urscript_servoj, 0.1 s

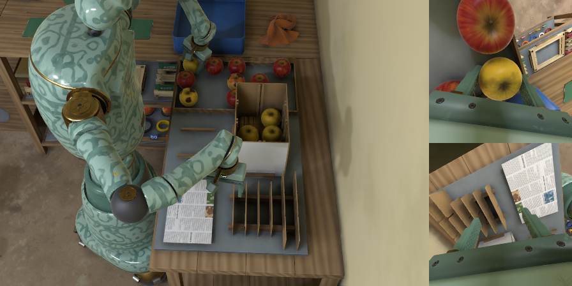R joints 98 63 -93 109 124 -106 -1, 449 -318 203, -1 1 -100, -99 17 1, 78. L joints 95 72 -123 122 106 -92 133, 288 366 55, -27 12 -95, -76 58 29, 69. Torso joints 340. Base. Camera 483 -1120 1454, -5 61 -79, 100 5 -2
servoj([1.7153, 1.1017, -1.6297, 1.9070, 2.1692, -1.8565, -0.0088]) # right
rq_move(74) # right
servoj([1.6569, 1.2570, -2.1452, 2.1350, 1.8431, -1.5973, 2.3214]) # left
rq_move(95) # left
set_torso([0.340])
set_base([0.000, 0.000, 0.0000])

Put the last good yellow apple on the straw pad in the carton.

servoj([1.7147, 1.1022, -1.6295, 1.9065, 2.1686, -1.8558, -0.0102]) # right
servoj([1.7362, 1.2666, -2.1175, 2.1833, 1.9409, -1.6916, 2.3589]) # left
rq_move(99) # left
